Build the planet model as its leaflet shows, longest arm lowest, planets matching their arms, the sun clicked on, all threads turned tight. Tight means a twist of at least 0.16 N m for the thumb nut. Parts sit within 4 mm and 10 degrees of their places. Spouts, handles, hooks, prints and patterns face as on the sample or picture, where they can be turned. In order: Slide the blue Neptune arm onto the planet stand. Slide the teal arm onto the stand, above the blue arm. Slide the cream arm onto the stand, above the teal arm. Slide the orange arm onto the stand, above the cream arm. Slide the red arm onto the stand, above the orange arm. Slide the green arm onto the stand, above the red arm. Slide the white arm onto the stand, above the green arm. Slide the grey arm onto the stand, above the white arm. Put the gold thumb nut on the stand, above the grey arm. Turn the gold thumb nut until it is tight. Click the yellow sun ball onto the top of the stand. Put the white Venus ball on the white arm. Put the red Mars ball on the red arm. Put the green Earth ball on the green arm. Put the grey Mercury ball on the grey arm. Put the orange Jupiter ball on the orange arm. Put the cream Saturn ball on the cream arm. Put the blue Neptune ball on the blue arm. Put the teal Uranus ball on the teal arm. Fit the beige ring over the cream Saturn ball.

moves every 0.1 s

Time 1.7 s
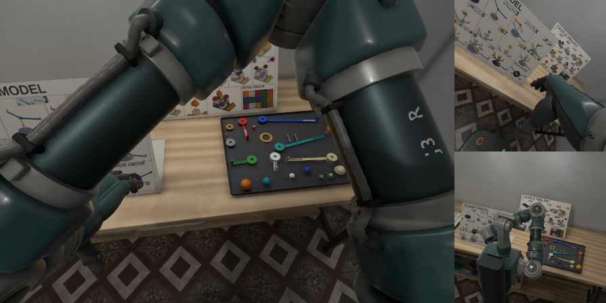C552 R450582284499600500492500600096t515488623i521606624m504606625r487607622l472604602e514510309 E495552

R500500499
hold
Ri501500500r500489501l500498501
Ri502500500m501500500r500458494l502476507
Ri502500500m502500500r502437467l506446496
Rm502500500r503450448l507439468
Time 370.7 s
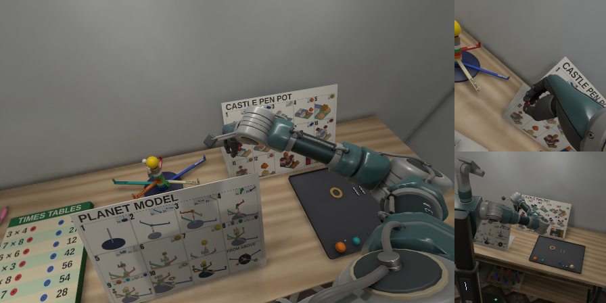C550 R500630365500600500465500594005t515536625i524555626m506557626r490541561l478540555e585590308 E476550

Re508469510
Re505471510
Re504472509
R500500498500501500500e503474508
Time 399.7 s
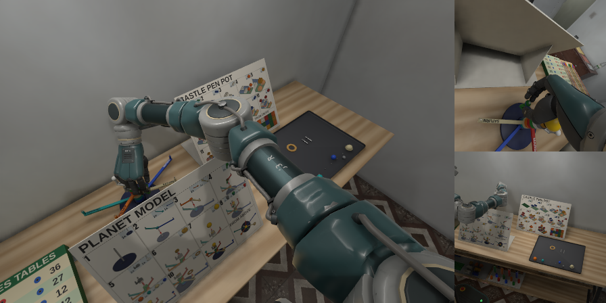C550 R435640340500600500503500400017t515531624i523563625m507563625r490540566l478539560e498571327 E476550

hold
Ri500496500m500495500
Rt500504500i500496500m500501500
Rt500504500i500496500
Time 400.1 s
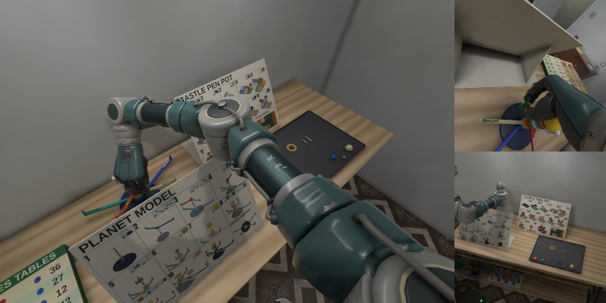C550 R435640340500600500503500400009t515535625i524558625m507560625r490540566l478539560e498571327 E476550

Rt500499500i500495500
R500500498t500503498i500499499m499497499r500500499
R500501498t501508497i499497498m499494498r500500497l501501498
R500504498t501509497
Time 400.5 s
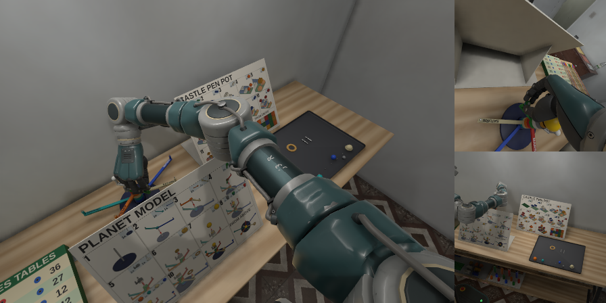C550 R435640340500600500503500400006t515537624i524557625m506559625r490540564l479539559e498571327 E476550

R499505498t501507498i499498499r500500497l501500497
R499507498t501508498i499497499r500500497l501500497
R500507498t501510497i499496499m500496499r500500497
R500508498t501511496i499495498m500495498r500500497l500500498
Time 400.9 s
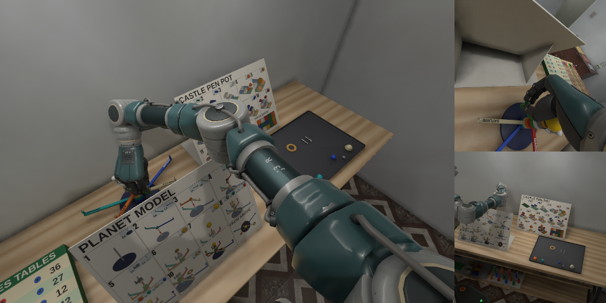C550 R434641340500600500503500400005t516537624i523557625m506558625r490540561l479540555e497572327 E476550

R500508499t500512496i499494498r500500497l500500498
Rt500513495i499493497m500493497l500500498
Rt500513496r500501498l500501498
Rt500512496r500501498l500501498
Ri498493498
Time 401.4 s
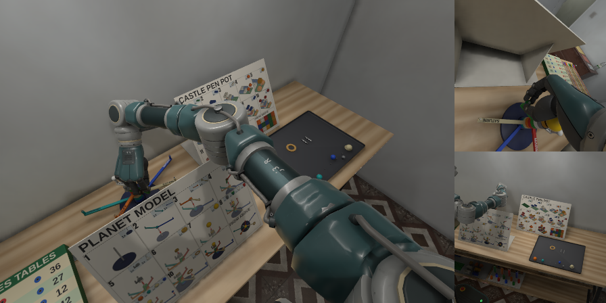C550 R434642341500600500503500400004t516538623i524557625m506559624r490541557l478541552e496573326 E476550

hold
Rr499501499l500501499
hold
R500507498502500502500
R501508497503500504500r500502499
R502508497504500505500
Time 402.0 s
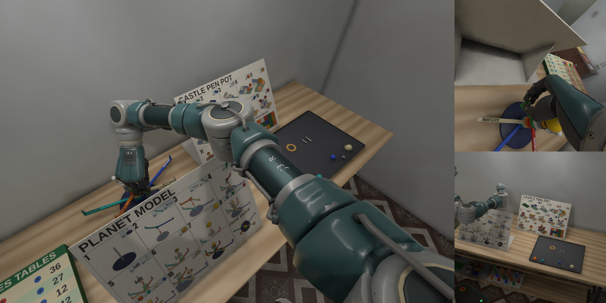C550 R434642341496600502503502400005t516538623i524557625m506558624r490542556l478542551e499572328 E476550

R502508497504500505500
hold
hold
hold
R501504498t500506498i499497499m500497499
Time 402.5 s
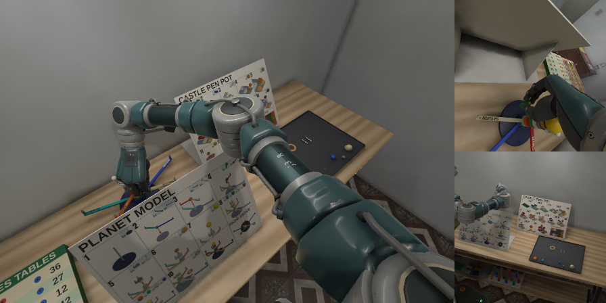C550 R434642341492600505503506400005t516538623i524556625m506558624r490543556l478542551e504572330 E476550

R501501498t499500500i500499500m500499500
R501500498t500499500i500501500m500501500
Rt500499500i500502500m500502500
Rt500499500i500503500m500502500
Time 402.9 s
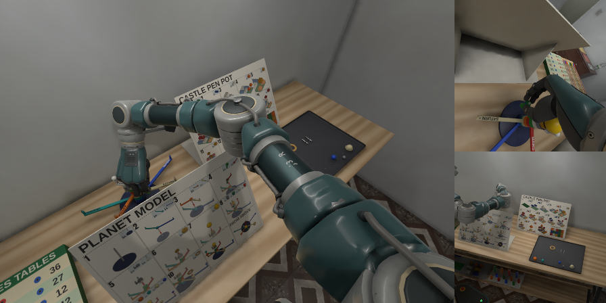C550 R435641340493600505503505400009t515535624i524558625m506560624r490543556l478542551e505571330 E476550

Ri500502500m500502500
hold
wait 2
R500498498t501500499
R499496498
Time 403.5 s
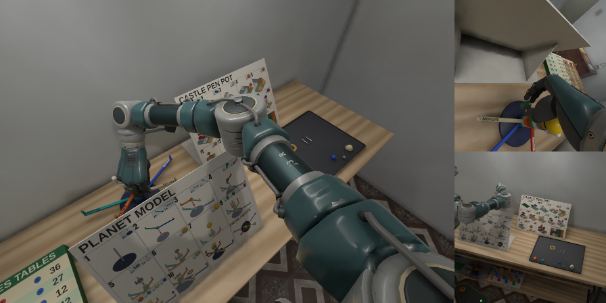C550 R435641340493600505503505400011t516534623i524559625m506562624r490543556l478542551e505572330 E476550

R499492499e499493500
R499489499i500501500m500499500
R500487499499500498500t499498501i500502500r500499502l500499501
R499489499497500496500m500500501r500498506l501498505
